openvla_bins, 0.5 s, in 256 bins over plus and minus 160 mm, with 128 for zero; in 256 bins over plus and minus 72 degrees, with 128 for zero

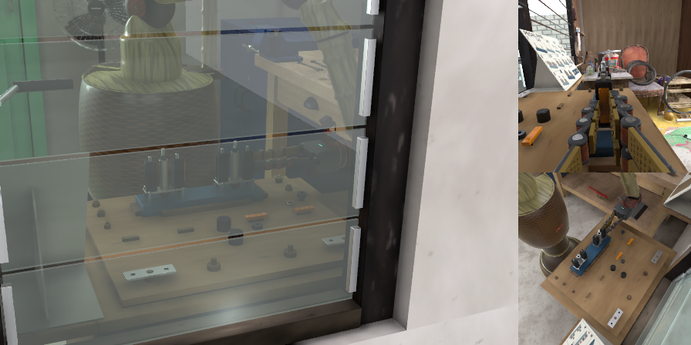R 2 -21 1533, -92 11 -38, -39 -32 86, 12. Base. Camera 596, 2 -94 -34

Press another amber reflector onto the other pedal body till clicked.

131 127 129 128 126 128 0 128 128 128
